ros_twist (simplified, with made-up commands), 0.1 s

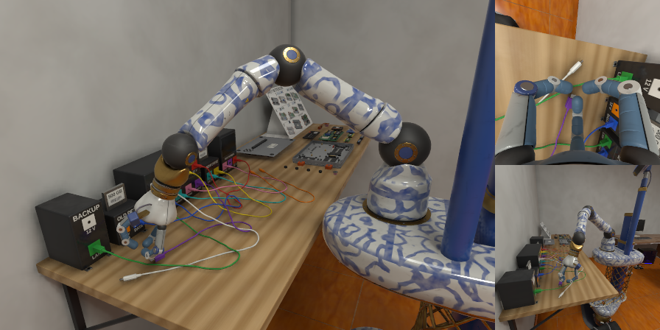R 558 390 71, 37 26 -89, 89 -39 25, 18, tips 0 -17 133, 14 8 133, -15 8 133. Base. Camera 42 841 494, 43 -83 -34, -89 -45 -4

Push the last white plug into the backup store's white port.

twist: {linear: {x: -0.016, y: 0.000, z: -0.048}, angular: {x: -0.02, y: 0.06, z: 0.39}}
gripper: {position: 0.018}
thumb: {thumb_x: 0.000, thumb_y: 0.000, thumb_z: 0.000}
index: {index_x: 0.000, index_y: 0.000, index_z: 0.000}
middle: {middle_x: 0.000, middle_y: 0.000, middle_z: 0.000}
cmd_vel: {linear: {x: 0.000, y: 0.000}, angular: {z: 0.00}}
